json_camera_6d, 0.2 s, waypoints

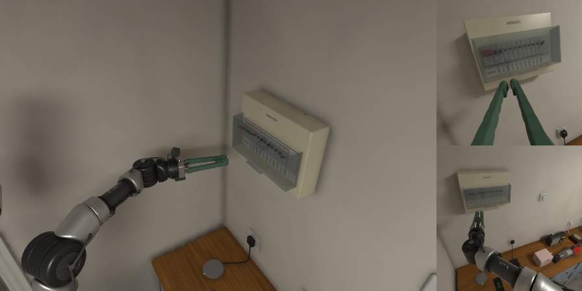R 16 51 978, 96 -14 23, 27 52 -81, 5. Camera 2064, 0 -84 -54
{"arm": {"position": [0.016, 0.051, 0.978], "rotation": [0.008, -0.843, -0.539, 0.274, 0.520, -0.809], "gripper": 0.005}}

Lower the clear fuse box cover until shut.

{"arm": {"position": [-0.023, 0.067, 0.968], "rotation": [0.009, -0.843, -0.538, 0.266, 0.521, -0.811], "gripper": 0.045}}
